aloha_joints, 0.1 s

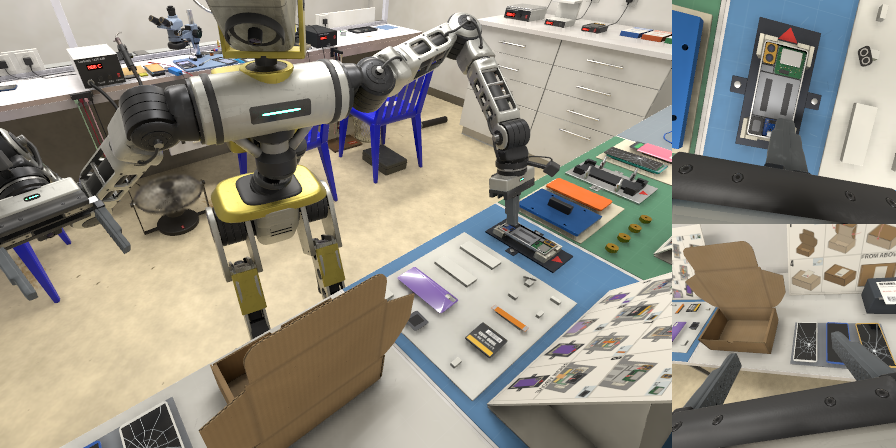R joints -30 35 74 143 -82 84 -20, 287 -357 250, 78 36 -52, 45 -89 5, 110. L joints 49 111 -80 118 -100 40 25, 294 506 56, 32 6 -95, 19 -98 0, 0. Torso joints 372. Base. Camera 766 -195 609, -71 33 -62, 42 91 0
[0.850, 1.943, -1.401, 2.055, -1.748, 0.698, 0.439, 0.00, -0.526, 0.607, 1.284, 2.497, -1.434, 1.475, -0.352, 1.00, 0.372, 0.000, 0.000, 0.000]

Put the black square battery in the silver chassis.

[0.850, 1.941, -1.401, 2.053, -1.741, 0.698, 0.435, 0.00, -0.526, 0.607, 1.283, 2.497, -1.434, 1.475, -0.352, 1.00, 0.372, 0.000, 0.000, 0.000]
